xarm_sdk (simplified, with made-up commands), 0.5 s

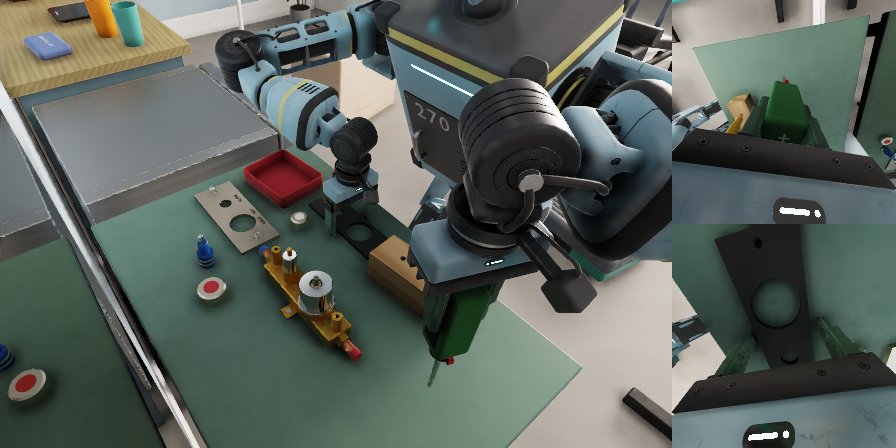R 304 -74 852, 0 -1 -100, 100 0 0, 87. L 499 327 1137, -1 0 -100, 93 -37 -1, 42. Base. Camera 767 456 1517, -45 -56 -69, -79 61 2
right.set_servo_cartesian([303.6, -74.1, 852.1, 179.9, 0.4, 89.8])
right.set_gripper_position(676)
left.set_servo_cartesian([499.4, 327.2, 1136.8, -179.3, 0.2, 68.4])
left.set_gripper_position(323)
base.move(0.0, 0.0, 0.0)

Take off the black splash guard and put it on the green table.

right.set_servo_cartesian([315.9, -64.3, 888.0, 179.4, 0.5, 89.8])
right.set_gripper_position(644)
left.set_servo_cartesian([499.0, 327.1, 1138.2, -179.3, 0.2, 68.4])
left.set_gripper_position(231)
